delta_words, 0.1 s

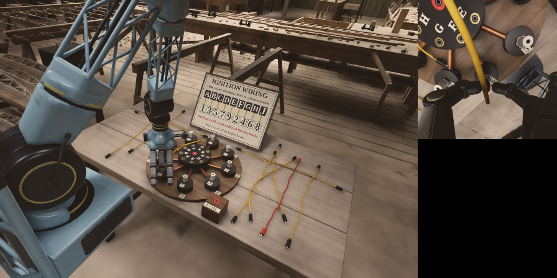R -149 664 775, 0 100 0, 14 0 -99, 18, tips 0 -22 158, 30 125 157, 0 19 160, -30 124 157. Base. Camera 1621, 3 56 83, 100 -6 0

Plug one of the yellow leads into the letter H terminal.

R right 0 close 7t500503500i500500500m500495500r500500500 B500500500
